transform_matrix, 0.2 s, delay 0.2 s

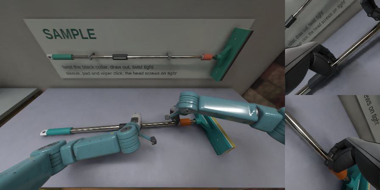R 474 -192 60, -23 -21 -95, 97 6 -24, 13, tips 22 34 122, 25 63 125, 6 62 123. L 457 20 47, 23 -7 -97, -97 -3 -22, 16, tips 18 -34 123, 21 -65 125, 7 -66 126. Base. Head 0 41. Camera 167 0 532, 75 0 -66, 0 -100 0
right matrix: -0.109 0.968 -0.225 0.474 0.976 0.061 -0.209 -0.192 -0.189 -0.243 -0.952 0.060; gripper: 0.013; thumb: 0.022 0.034 0.122; index: 0.025 0.063 0.125; middle: 0.006 0.062 0.123
left matrix: 0.012 -0.974 0.226 0.457 -0.997 -0.028 -0.070 0.020 0.074 -0.224 -0.972 0.047; gripper: 0.016; thumb: 0.018 -0.034 0.123; index: 0.021 -0.065 0.125; middle: 0.007 -0.066 0.126
base: 0.000 0.000 0.000
head: 0.001 0.720

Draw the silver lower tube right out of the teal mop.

right matrix: -0.086 0.969 -0.231 0.476 0.972 0.031 -0.231 -0.214 -0.217 -0.245 -0.945 0.057; gripper: 0.000; thumb: 0.020 0.066 0.106; index: 0.020 0.041 0.115; middle: 0.004 0.055 0.121
left matrix: 0.049 -0.972 0.228 0.460 -0.998 -0.059 -0.038 0.045 0.051 -0.225 -0.973 0.045; gripper: 0.004; thumb: 0.016 -0.033 0.123; index: 0.021 -0.063 0.125; middle: 0.004 -0.065 0.125
